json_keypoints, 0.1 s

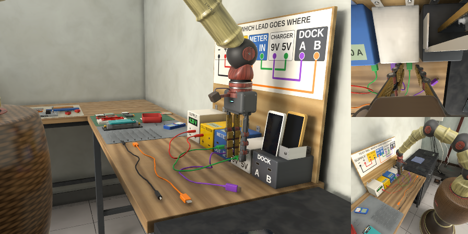R 533 -461 62, 1 0 -100, -57 -82 0, 34. Base. Camera -234 -738 328, 83 53 -20, 54 -84 0
{"arm": {"points": [532.5, -460.6, 182.3, 548.5, -439.2, 62.3, 517.9, -483.2, 62.3]}, "base": [0.0, 0.0, 0.000]}

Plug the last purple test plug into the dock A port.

{"arm": {"points": [518.0, -456.6, 204.2, 534.9, -435.8, 84.2, 502.2, -478.4, 84.2]}, "base": [0.1, 0.0, 0.000]}
